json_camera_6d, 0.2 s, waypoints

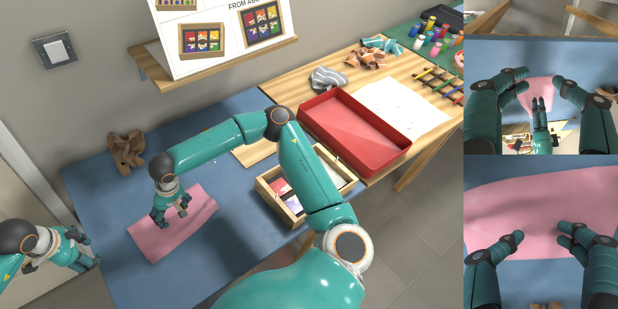R -174 179 917, -5 63 78, -76 48 -44, 46, tips 0 -32 145, 12 31 146, -12 31 146. L -348 235 760, 15 37 92, -57 -73 38, 32, tips 0 25 145, 12 -24 147, -12 -24 147. Base. Camera 862, 3 -63 -78
{"right": {"position": [-0.174, 0.179, 0.917], "rotation": [0.643, 0.615, -0.456, -0.764, 0.476, -0.436], "gripper": 0.046, "thumb": [0.000, -0.032, 0.145], "index": [0.012, 0.031, 0.146], "middle": [-0.012, 0.031, 0.146]}, "left": {"position": [-0.348, 0.235, 0.760], "rotation": [-0.808, 0.579, -0.105, -0.570, -0.726, 0.384], "gripper": 0.032, "thumb": [0.000, 0.025, 0.145], "index": [0.012, -0.024, 0.147], "middle": [-0.012, -0.024, 0.147]}, "base": [0.000, 0.000, 0.000]}

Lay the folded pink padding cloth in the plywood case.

{"right": {"position": [-0.174, 0.181, 0.918], "rotation": [0.644, 0.614, -0.456, -0.763, 0.477, -0.436], "gripper": 0.046, "thumb": [0.000, -0.032, 0.145], "index": [0.012, 0.031, 0.146], "middle": [-0.012, 0.031, 0.146]}, "left": {"position": [-0.348, 0.235, 0.760], "rotation": [-0.808, 0.580, -0.105, -0.571, -0.726, 0.384], "gripper": 0.032, "thumb": [0.000, 0.025, 0.145], "index": [0.012, -0.024, 0.147], "middle": [-0.012, -0.024, 0.147]}, "base": [0.000, 0.000, 0.000]}
